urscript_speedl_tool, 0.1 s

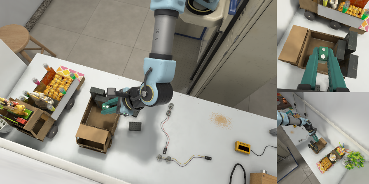R -113 628 222, -67 74 7, 10 -1 100, 16. Camera 816, 1 91 42, 100 -1 0

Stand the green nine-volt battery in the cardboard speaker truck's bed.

speedl(in_tool([-0.060, -0.024, 0.164, 0.00, 0.00, 0.00]), a=5)
rq_move(222)
